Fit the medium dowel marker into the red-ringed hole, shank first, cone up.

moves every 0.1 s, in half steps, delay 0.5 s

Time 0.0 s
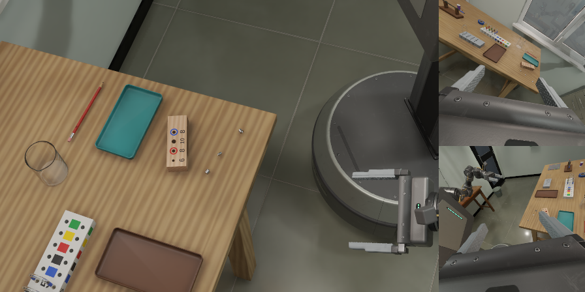C564 R482741500519540410402507483110e491755605 L532775350410538520512479597110e642787343

hold
Le492510501
Le478520498
Le468530498
L500500500e464534500
Le460532499
Le458530499
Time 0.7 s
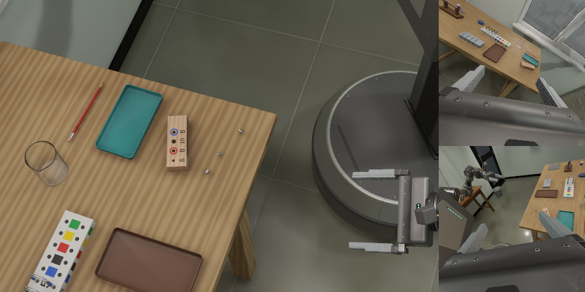C564 R482741500519540410402507483110e491755605 L532775350410538520512479597110e642787343

Le458528499
L498500502502500498460e464518498
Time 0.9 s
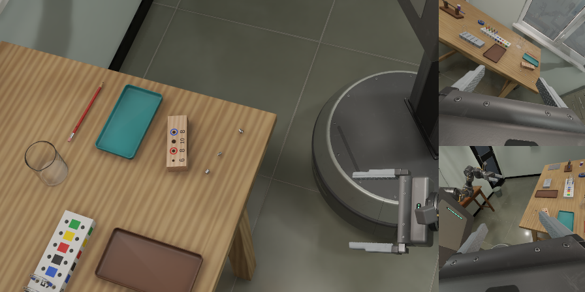C564 R482741500519540410402507483110e491755605 L532775350410538520512479597110e640789343

L492506509509496495460e485500495
L487510518516492491460
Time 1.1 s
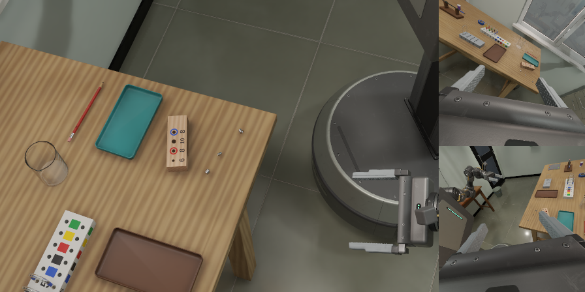C564 R482741500519540410402507483110e491755605 L532775350409538520512479597110e637793343

L478516531525488486500
L471518536529486483460
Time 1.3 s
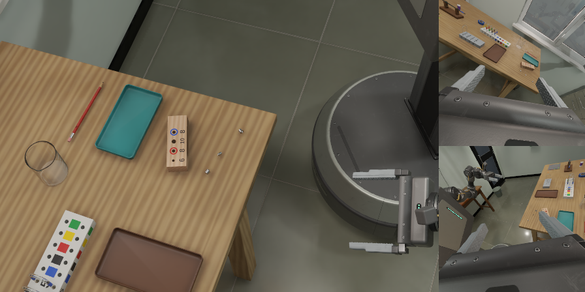C564 R482741500519540410402507483110e491755605 L532775350409538520512479597110e632796342

L469520539532484481460
L468524541532482479460
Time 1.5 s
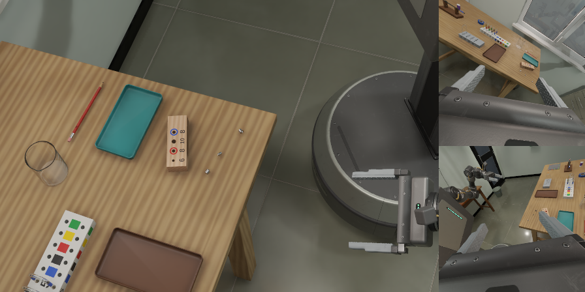C564 R482741500519540410402507483110e491755605 L532775350410538520512478597110e628798342

L468524543532482479471
L468524545532482481500
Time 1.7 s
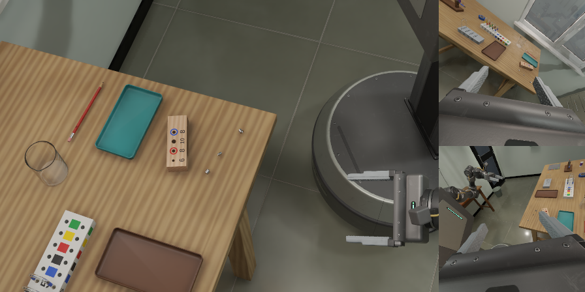C564 R482741500519540410402507483110e491755605 L530776352410540519508471595089e628797342

L467526547530482481500
L468526543528482480500
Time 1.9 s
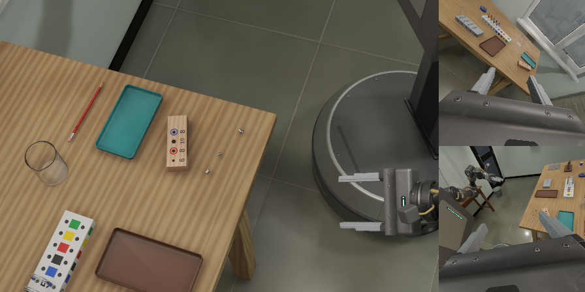C564 R482741500519540410402507483110e491755605 L527778356412544519501461592062e627795340

L476520534521484483500
L483514526516488489500
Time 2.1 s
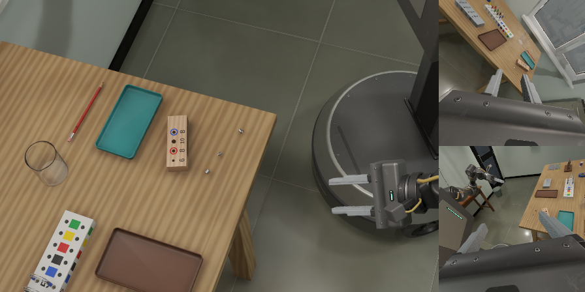C564 R482741500519540410402507483110e491755605 L523781361415549519489449585026e625788336

L488510520511492494500
L487510518511494494500e492448490
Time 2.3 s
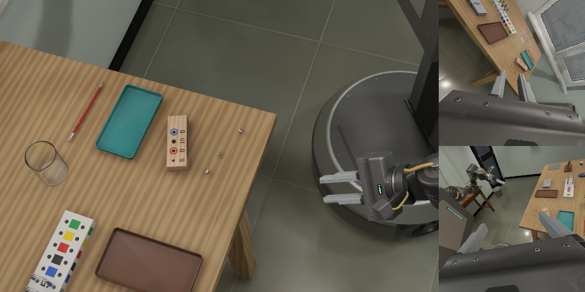C564 R482741500519540410402507483110e491755605 L520783365416551519483443580025e624785335

L487510518510494492500e482458489
L486512520512490490500e457498492
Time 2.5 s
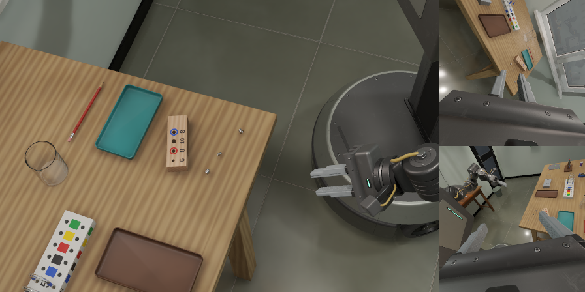C564 R482741500519540410402507483110e491755605 L517786369419555519474437573025e622777332

L483516526514488490500
L479520529516486489500
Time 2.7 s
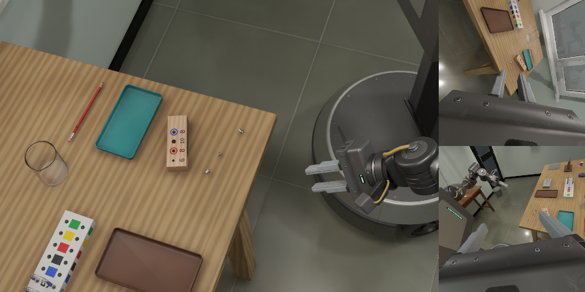C564 R482741500519540410402507483110e491755605 L516787371420557518469435569025e621770330

L476524532517486485500e402538503
L471526540520482481500e391522505
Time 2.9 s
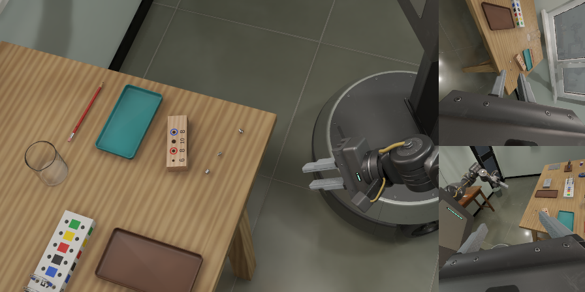C564 R482741500519540410402507483110e491755605 L514789373421559518466433566025e620764329

L467532549522478477500e378518511
L464534553522474477500e378504515
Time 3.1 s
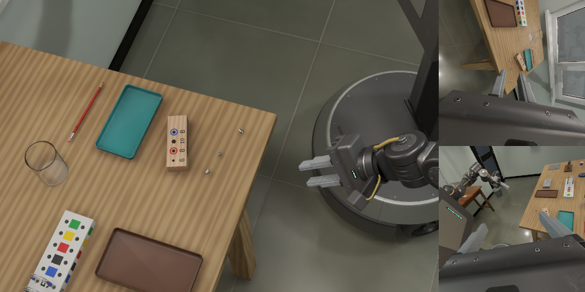C564 R482741500519540410402507483110e491755605 L513790375422560518461432562025e616763328

L466536553520474477500e390482515
L467534551520474477500e399460521
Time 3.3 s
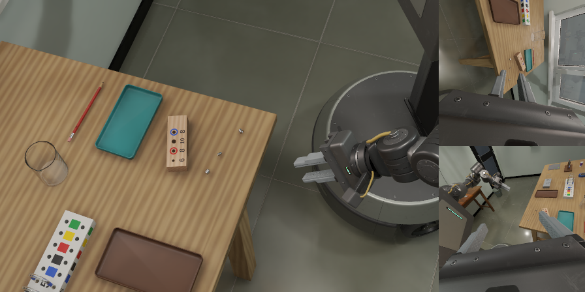C564 R482741500519540410402507483110e491755605 L511792378424562518455430555025e608769328

L469536549521472475500e407458520
L469538549519472475500e405460530
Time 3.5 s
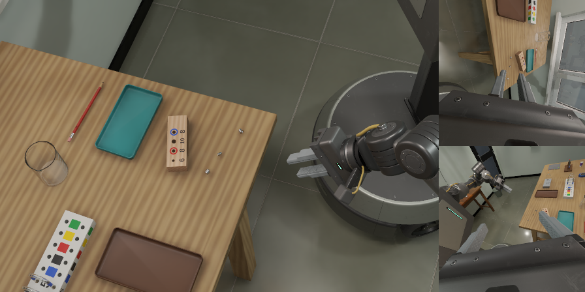C564 R482741500519540410402507483110e491755605 L507796384428567518445429545025e592772329

L469540549519472475500e411468535
L469538549517472474500e412472541
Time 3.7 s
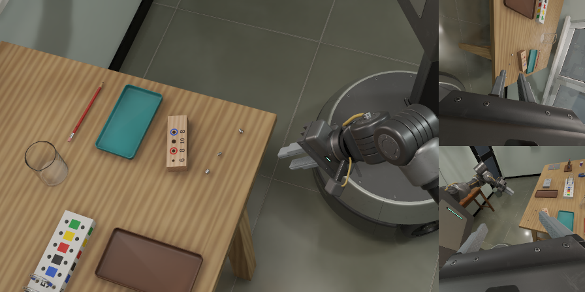C564 R482741500519540410402507483110e491755605 L504798388431570517438431537025e586772330

L471538550517472474500e417476546
L473538550515470474500e418480549
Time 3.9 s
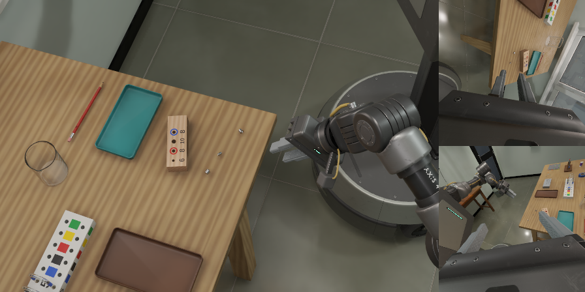C564 R482741500519540410402507483110e491755605 L501802393435575516430434526025e575769332

L474540546513470474500e427486548
L474540544511470473500e430488551
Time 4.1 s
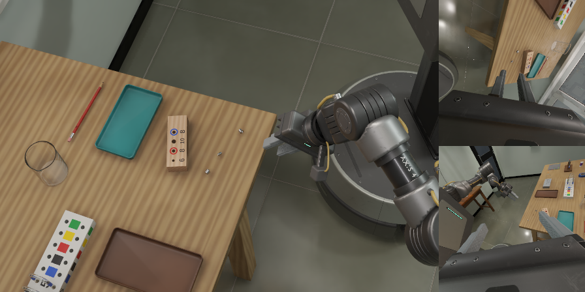C564 R482741500519540410402507483110e491755605 L498806398440579515422439514025e566765335

L474540542511470473500e436480554
L477536541509470473500e440468552
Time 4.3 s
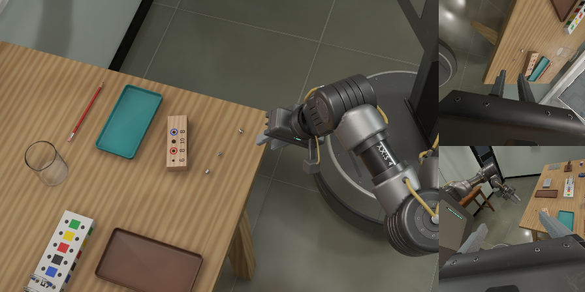C564 R482741500519540410402507483110e491755605 L494810403446583514416445503025e558762338

L479536539507470473500e444464553
Re502500500 L482538535505470472500e448464556
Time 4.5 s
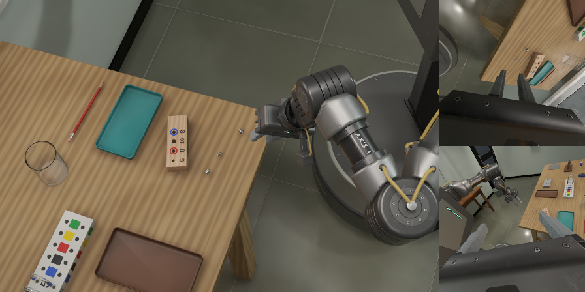C564 R482741500519540410402507483110e491755605 L492814408452587513412453491025e549760343

L482536531502470474500e452462555
L485538528503470472500e456464557
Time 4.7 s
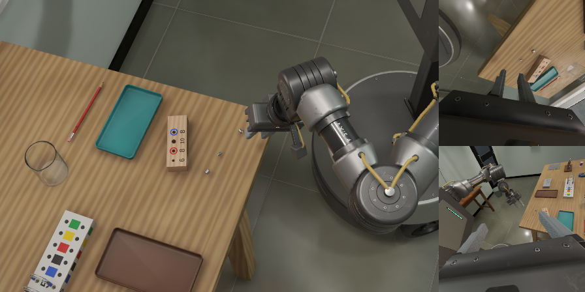C564 R482741500519540410402507483110e491755605 L489818412459591512410462481025e542759348

L488532522501472474500e459468558
L491528517500476476500e467474551
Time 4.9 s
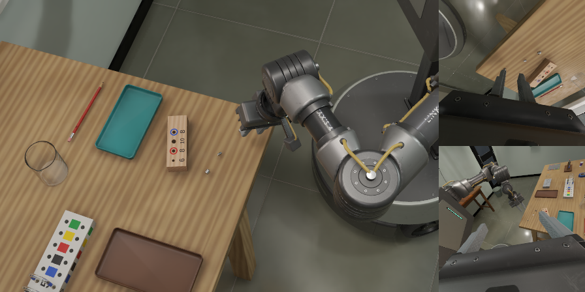C564 R482741500519540410402507483110e491755605 L487822416467594511409472470025e536756353

L494520511499480482500e474482542
L499516506498486487500e482488531
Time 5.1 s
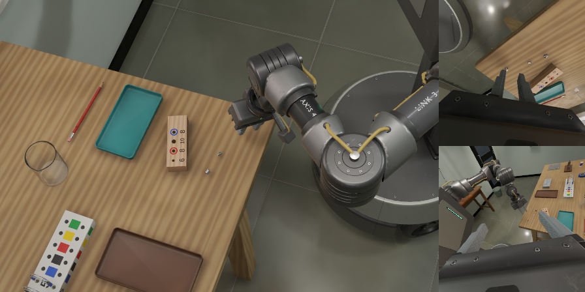C564 R482741500519540410402507483110e491755605 L485825419475596509410481460025e531752359

L499510504499490492500e488494522
Le497496508
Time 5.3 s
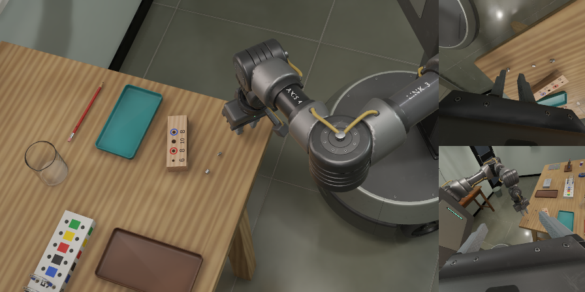C564 R482741500519540410402507483110e491755605 L483829422484598508414490451025e526749365

hold
hold
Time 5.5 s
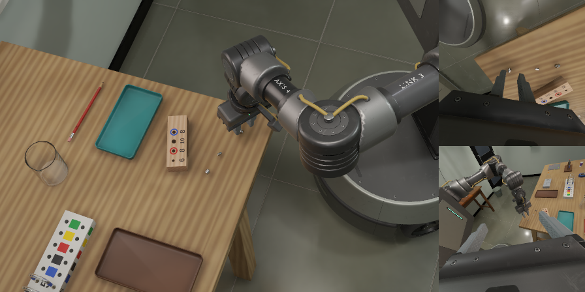C564 R482741500519540410402507483110e491755605 L482832424492599506418497443025e521745372

hold
L502522500
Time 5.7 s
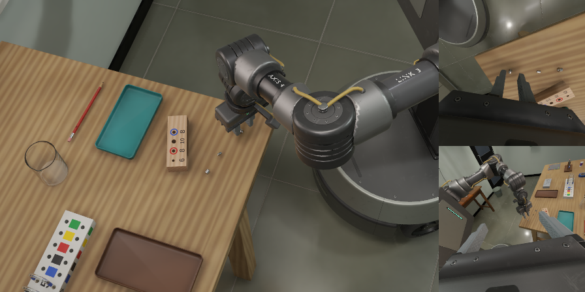C564 R482741500519540410402507483110e491755605 L482833424495600506420499440025e520745374

L504542503
L504546503
